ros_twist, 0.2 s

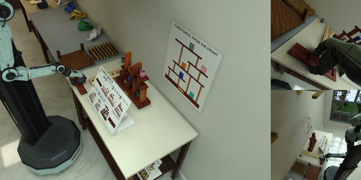R 234 303 799, 0 0 -100, 58 81 0, 52, tips 20 17 149, 31 88 150, 8 88 150, -13 48 80. Base. Camera 1157 -763 2111, -25 65 -72, 92 39 4

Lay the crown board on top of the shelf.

twist: {linear: {x: 0.000, y: 0.000, z: 0.000}, angular: {x: 0.00, y: 0.00, z: 0.00}}
gripper: {position: 0.035}
thumb: {thumb_x: 0.010, thumb_y: 0.113, thumb_z: -0.035}
index: {index_x: -0.006, index_y: -0.054, index_z: -0.013}
middle: {middle_x: -0.002, middle_y: -0.054, middle_z: -0.019}
ring: {ring_x: 0.000, ring_y: 0.000, ring_z: -0.014}
cmd_vel: {linear: {x: 0.000, y: 0.000}, angular: {z: 0.00}}
